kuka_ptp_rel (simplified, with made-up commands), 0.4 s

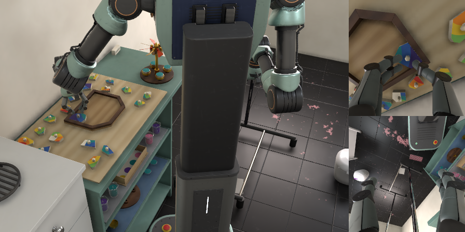R joints -29 2 127 2 -99 -89, 259 -242 969, 0 0 -100, 0 100 0, 126, tips 0 -75 146, 12 74 147, -12 74 147. L joints -6 37 74 43 -73 -81, 354 489 867, -1 -6 -100, -35 94 -6, 20, tips 0 20 145, 12 -18 147, -12 -17 146. Torso joints 931. Base. Camera -1055 220 1955, 77 -9 -63, -10 -99 1

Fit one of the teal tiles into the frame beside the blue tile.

L: PTP_REL {A1 -18.14, A2 3.78, A3 18.61, A4 0.14, A5 6.07, A6 0.12}
L: GRIP(19.2)
L: SET_thumb({thumb_x 0.0, thumb_y -0.5, thumb_z -1.0})
